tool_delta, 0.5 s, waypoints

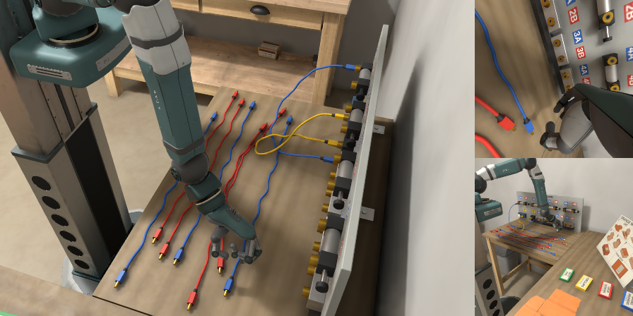R -9 802 477, -13 87 -48, 98 2 -22, 12, tips 18 28 106, 17 66 108, 6 43 74. Base. Camera 874, 0 71 71, 100 0 0

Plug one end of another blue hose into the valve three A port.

R529497567509499484500t500500500i500500500m500500499 B500500500
